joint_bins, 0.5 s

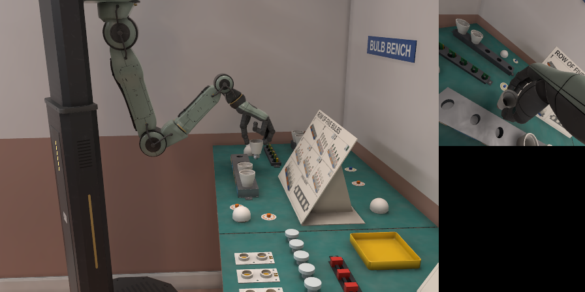R joints 24 7 127 -3 -97 5, 528 -187 137, 1 0 -100, 87 -49 1, 49, tips 19 22 149, 31 89 150, 8 90 150, -14 52 68. Torso joints 640. Base. Camera -460 -1529 593, 50 82 -28, 85 -53 -2

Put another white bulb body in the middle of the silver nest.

151 100 153 142 132 112 74 128 128 128 128 128 128 128 128 128 128 128 128 128 128 128 128
